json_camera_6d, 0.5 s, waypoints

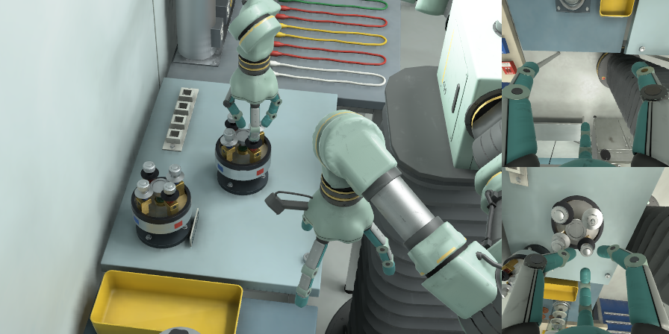R 4 -82 1637, -1 71 70, 89 32 -31, 37, tips 0 -25 146, 26 14 147, -21 12 147. L 120 140 1201, -1 71 70, -40 -64 65, 142, tips 0 82 147, 71 -41 147, -71 -41 147. Base. Camera 1266, 2 -71 -70
{"right": {"position": [0.004, -0.082, 1.637], "rotation": [0.448, -0.622, 0.642, 0.894, 0.320, -0.313], "gripper": 0.037, "thumb": [0.000, -0.025, 0.146], "index": [0.026, 0.014, 0.147], "middle": [-0.021, 0.012, 0.147]}, "left": {"position": [0.120, 0.140, 1.201], "rotation": [-0.915, 0.274, -0.295, -0.403, -0.644, 0.651], "gripper": 0.142, "thumb": [0.000, 0.082, 0.147], "index": [0.071, -0.041, 0.147], "middle": [-0.071, -0.041, 0.147]}, "base": [0.000, 0.000, 0.000]}

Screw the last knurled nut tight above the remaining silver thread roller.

{"right": {"position": [0.007, -0.086, 1.640], "rotation": [0.447, -0.622, 0.643, 0.894, 0.320, -0.312], "gripper": 0.034, "thumb": [0.000, -0.025, 0.146], "index": [0.022, 0.013, 0.147], "middle": [-0.022, 0.012, 0.147]}, "left": {"position": [0.122, 0.138, 1.201], "rotation": [-0.915, 0.273, -0.297, -0.403, -0.643, 0.651], "gripper": 0.142, "thumb": [0.000, 0.082, 0.147], "index": [0.071, -0.041, 0.147], "middle": [-0.071, -0.041, 0.147]}, "base": [0.000, 0.000, 0.000]}
